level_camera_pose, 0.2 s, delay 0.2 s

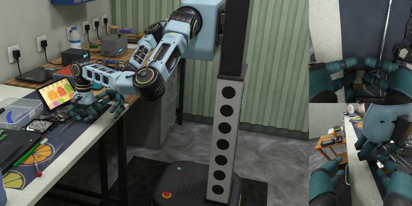R -192 579 1212, -42 50 -76, -85 8 52, 80, tips 19 -48 131, 19 48 131, -19 48 131, -19 -48 131. L -269 614 1186, -2 100 -5, -96 0 26, 12, tips 19 15 109, 19 -14 109, -19 -15 109, -19 15 109. Camera 1363, 1 41 91, 100 -1 0
R452645553458550424415508552080t500500500i500500500m500500500r500500500 L433653547498600495404500526012t500500500i500500500m500500500r500500500

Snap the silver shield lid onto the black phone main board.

R454641557458550424415509552080t500500499i500501500m500502500r500499500 L433651547498600493404500526015t500501500i500498500m500499500r500501500
